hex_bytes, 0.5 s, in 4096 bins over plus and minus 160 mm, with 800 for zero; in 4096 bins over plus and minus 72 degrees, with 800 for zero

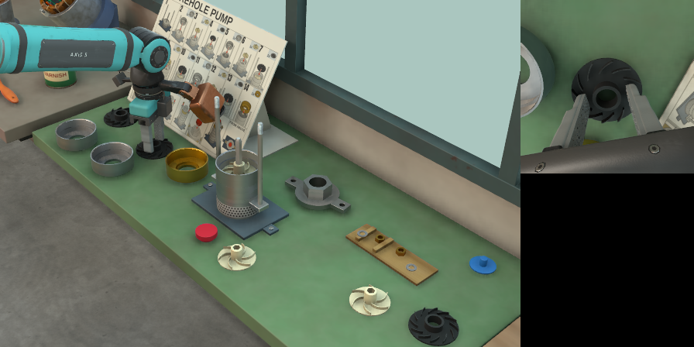R -239 956 1512, 0 100 0, 34 0 94, 44. Camera 1779, 0 57 82, 100 0 0

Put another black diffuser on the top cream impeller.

8017FC7F98028017F2C68
